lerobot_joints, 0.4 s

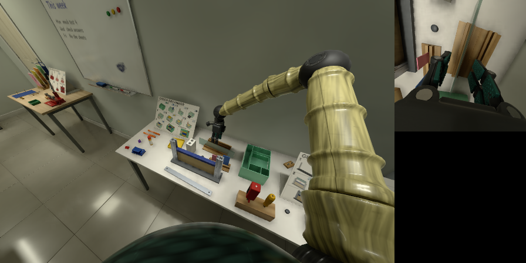R joints 116 29 30 93 120 46 -11, 796 -248 141, 0 1 -100, 78 -63 -1, 50. Torso joints 719. Base. Camera 134 -13 825, 74 -10 -66, -14 -99 0
{"j1.pos": 116.2, "j2.pos": 28.5, "j3.pos": 29.7, "j4.pos": 93.2, "j5.pos": 119.7, "j6.pos": 45.9, "j7.pos": -11.4, "grip.pos": 45, "t1.pos": 719.1, "forward.pos": 0.0, "left.pos": 0.0, "turn_left.pos": 0.0}

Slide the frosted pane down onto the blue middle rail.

{"j1.pos": 115.8, "j2.pos": 27.8, "j3.pos": 28.6, "j4.pos": 92.7, "j5.pos": 120.2, "j6.pos": 44.3, "j7.pos": -11.7, "grip.pos": 45, "t1.pos": 720.0, "forward.pos": 0.0, "left.pos": 0.0, "turn_left.pos": 0.0}
